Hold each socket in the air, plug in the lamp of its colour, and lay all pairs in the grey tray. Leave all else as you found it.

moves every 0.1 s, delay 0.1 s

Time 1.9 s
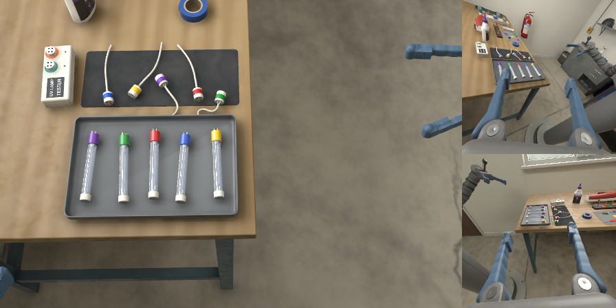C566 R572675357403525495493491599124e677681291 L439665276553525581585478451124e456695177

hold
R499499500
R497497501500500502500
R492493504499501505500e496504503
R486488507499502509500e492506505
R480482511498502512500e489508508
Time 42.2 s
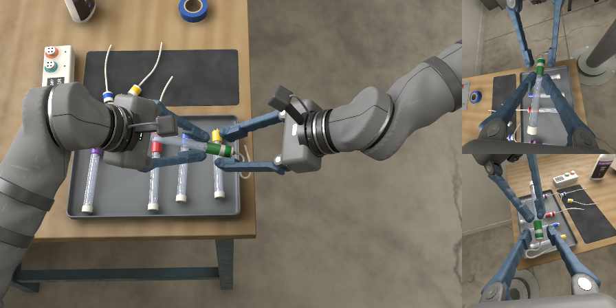C566 R495689338422561513514496599036e621624358 L486688339562576519481539410013e417653249

R502486500500503500500 L490501502499496499500
R504473500499506499495 L481503503499490497500
R505468503498514497500 L475506505498482494500
R503476506496523495500 L473508506497474492500
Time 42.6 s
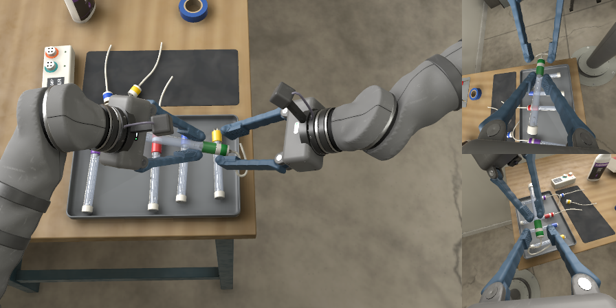C566 R496687338422561515516496599036e621621357 L485688339562576521483538409013e417654248

R498495510495530494500 L473509506496469491500
R495512513495533494500 L473511507496467491500
R493525513495534495500 L473512506496467491500
R494529512495534496500 L474513506496467491500
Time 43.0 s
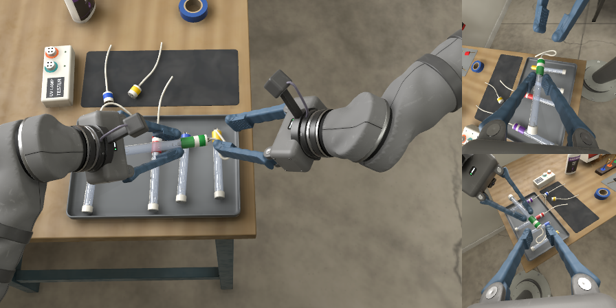C566 R496681341434567533545500589031e610616358 L474691342559571539520533408013e415657237

R494531511495535496500 L474514506496467491500
R495530510496535497500 L474515506496466491500
R495531509497534497500 L475517506496467490500
R496530509498534497500 L475518505496466490500
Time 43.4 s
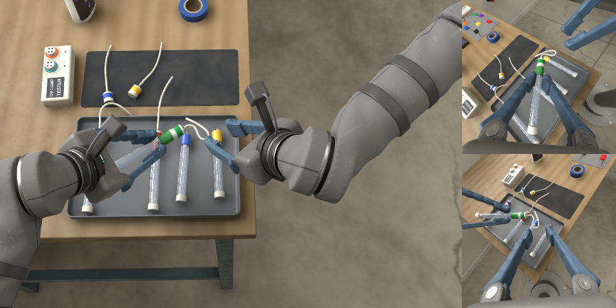C566 R494691345454572552577503564031e590620356 L466696344548568556557525422013e414660227

R496531509498534497500 L476519505496467490500
R496530508498534498500 L477520504496466491500
R497528507499531498500 L478520504496466491500e510520492
R498523506500527498500 L480522503495466491500e513524496
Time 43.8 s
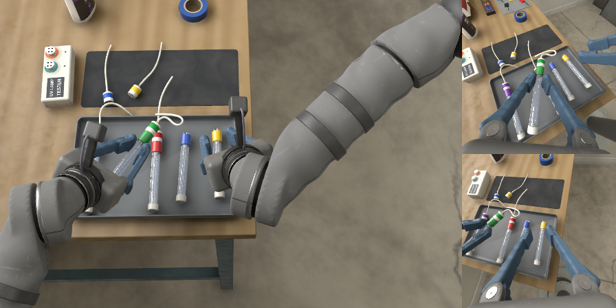C566 R493702348480575563596502529031e571623350 L457702346531566568585513449013e416664220

R499515503500518498500 L482523503495467491500
R500507502 L484524503496470492500
L488524502497477494500
L491525501498484496500
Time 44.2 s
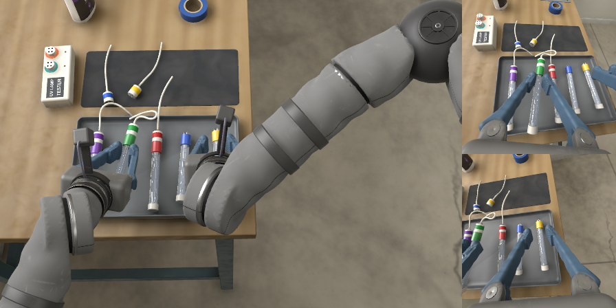C566 R492708350498575566600500504031e561626345 L451710347511568572599500485013e420673220

L494523500
L497520500499496499510
L498512500
hold
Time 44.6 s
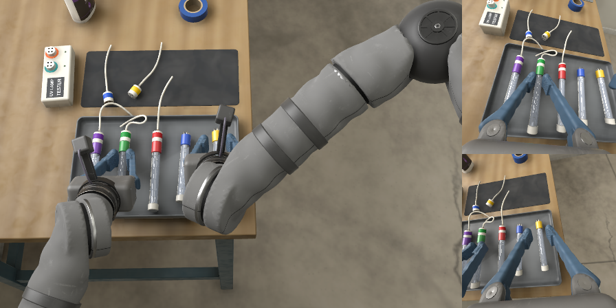C566 R492708350498575566600500504031e561626345 L448717347503569572600497499013e424678220

hold
hold
hold
hold
